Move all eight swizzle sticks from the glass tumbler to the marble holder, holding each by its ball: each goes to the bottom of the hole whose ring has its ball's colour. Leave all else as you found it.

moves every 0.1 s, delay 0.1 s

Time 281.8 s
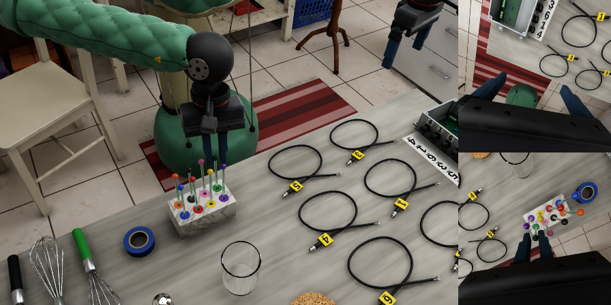C548 R497650380505598482403500477016e379589444 L604635447500600500422500437110e646597566

R500489501
R500476502
R497464503e504489500
R493459505500500500540e500488502
R487458508500500500540e495490504
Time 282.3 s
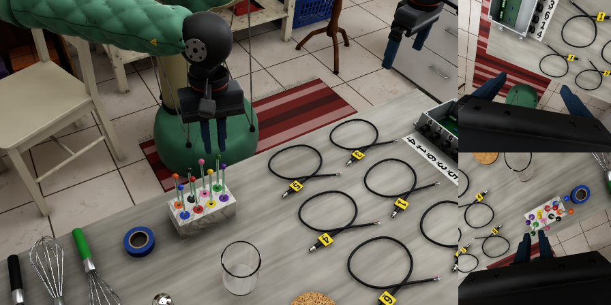C548 R495637381505598482403501477016e378585446 L604636447500600500422500437110e646597566

R483462511500500500540e492493505
R483470510500500500540
R486478508500500500534
R492489505
hold
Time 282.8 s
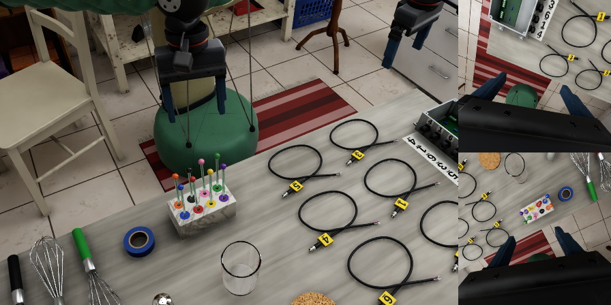C548 R488623385505598482403501477080e371584449 L604635448500600500422500437110e646597566

hold
hold
hold
hold
hold
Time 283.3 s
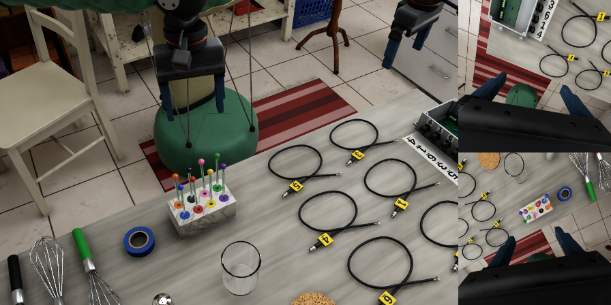C548 R488623385505598482403501477080e371584449 L604636447500600500422500437110e646597566

hold
hold
hold
hold
hold
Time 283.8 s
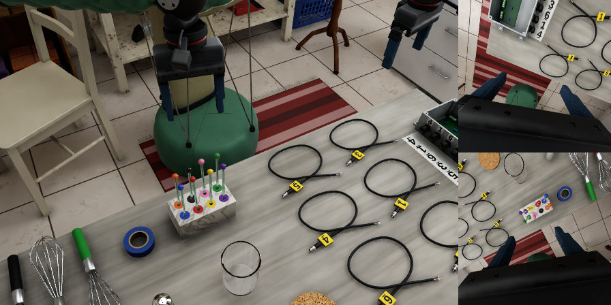C548 R488623385505598482403501477080e371584449 L604636447500600500422500437110e646597566

done
